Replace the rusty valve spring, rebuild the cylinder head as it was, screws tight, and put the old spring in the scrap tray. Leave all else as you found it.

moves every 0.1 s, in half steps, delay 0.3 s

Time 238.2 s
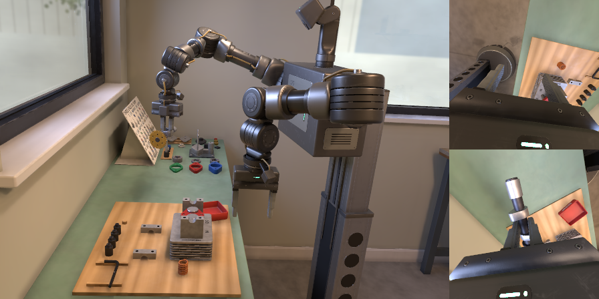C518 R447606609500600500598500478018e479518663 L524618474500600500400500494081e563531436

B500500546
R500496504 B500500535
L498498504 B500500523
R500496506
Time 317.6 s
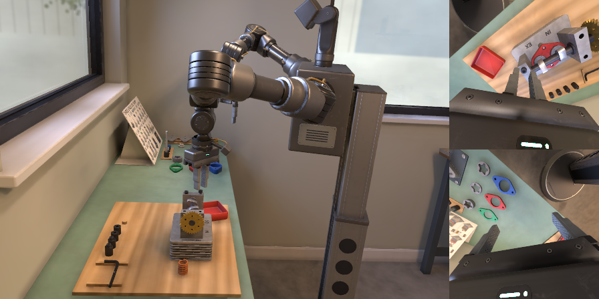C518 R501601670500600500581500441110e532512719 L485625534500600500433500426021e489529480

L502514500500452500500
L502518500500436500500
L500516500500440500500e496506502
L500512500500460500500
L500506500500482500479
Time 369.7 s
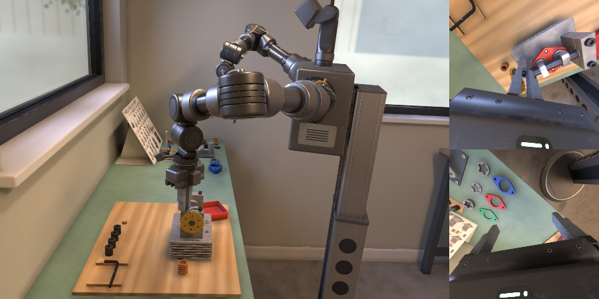C518 R501601670500600500581500441110e532512719 L475628503500600500570500571012e508537458

L498502500500626500500e500496500
L498502500500626502500
L498502500500618500500
L496502500500580500500
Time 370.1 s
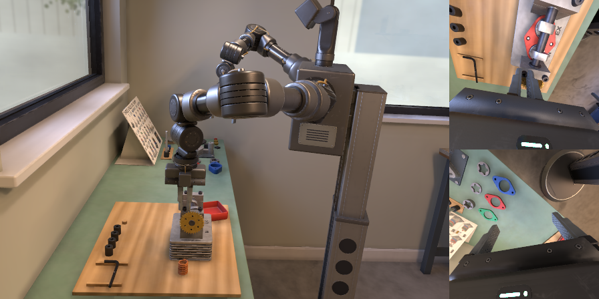C518 R501601670500600500581500441110e532512719 L475628503500600500600500494012e508537458

hold
L496502500500508502500
hold
hold
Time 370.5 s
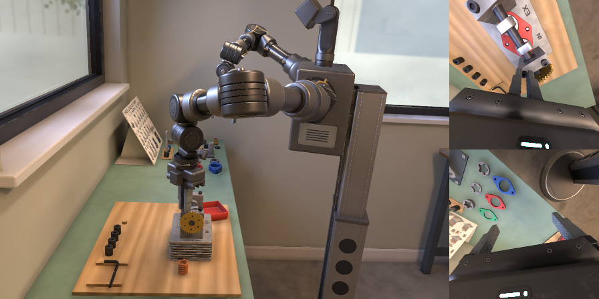C518 R501601670500600500581500441110e532512719 L475628503500600500569500428012e508536458

L498500500500500500500
hold
hold
L498500500500498500500
L498500500500480500510
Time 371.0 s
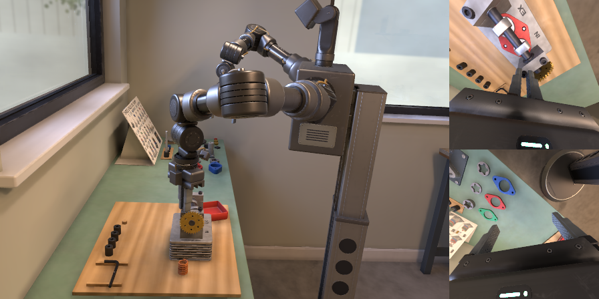C518 R501601670500600500581500441110e532512719 L475628503500600500566500425012e508536458

L498502500500434500500
L496502500500390502500
L498502500500366500500e502500496
L500500500500364500500
L502498500500364500500
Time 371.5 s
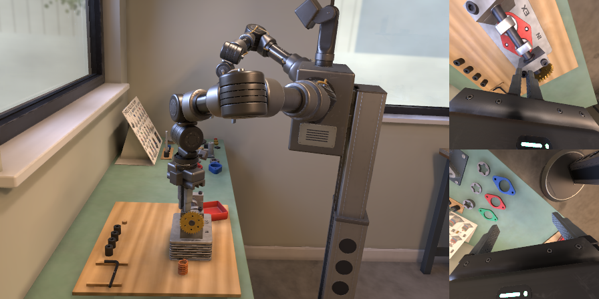C518 R501601670500600500581500441110e532512719 L475629503500600500576500436019e508537458

L502498500500366500500
L500500500500366500500e500502500
L498500500500366500500
L498500500500364500500
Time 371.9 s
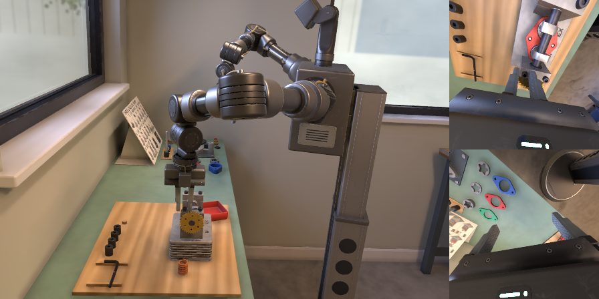C518 R501601670500600500581500441110e532512719 L475629503500600500598500520022e508537457

L500500500500364500500e500502500
L502500500500366500500
L502500500500366500500
L502500500500366500500
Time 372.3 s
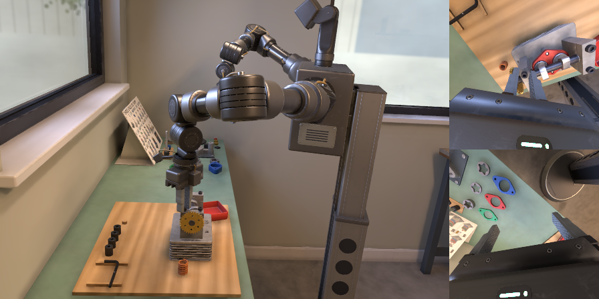C518 R501601670500600500581500441110e532512719 L475629502500600500546500589022e508538457

L500500500500366500500e500502500
L500500500500364500500
L500498500500366500500
L500498500500364500500e498498504
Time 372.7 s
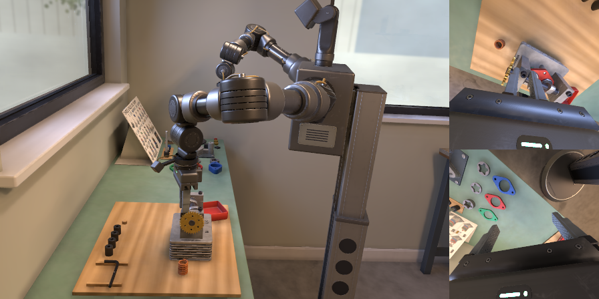C518 R501601670500600500581500441110e532512719 L475629503500600500460500592022e509539457

L500500500500366500500
L500500502500366500500
L502500500500364500500
L500500500500364500500e498500502
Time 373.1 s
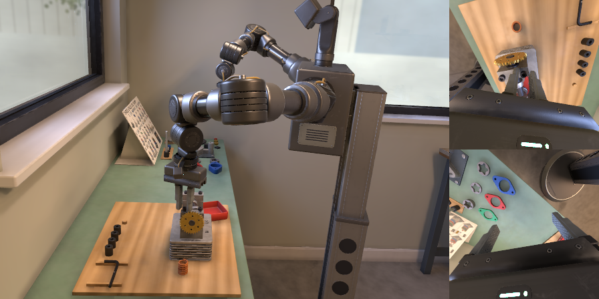C518 R501601670500600500581500441110e532512719 L475629502500600500403500525022e509540457

L500500500502366500500
L500500500502366500500
L502500500500402500479
L500500500500492498500
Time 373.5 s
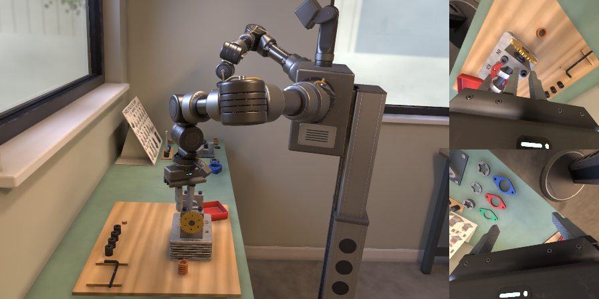C518 R501601670500600500581500441110e532512719 L475629502500600500420499440022e509540457

L500500500500580500500e500490502
L500500500500626500500
L500500500500636500500
L500500498500636500500
